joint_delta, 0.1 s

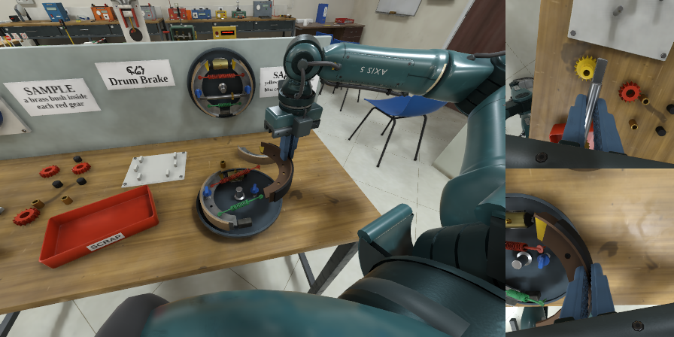R joints 114 67 -103 118 -78 93 -124, 386 -289 144, 1 0 -100, -10 -100 0, 6. L joints 103 51 -97 68 96 -97 -91, 544 392 154, 0 0 -100, 96 -30 0, 10. Torso joints 303. Base. Head -29 43. Camera 102 -40 436, 65 -35 -68, -48 -88 0

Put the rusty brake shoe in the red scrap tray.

R494416518482527490630494 L500500500499500500499490 E501500
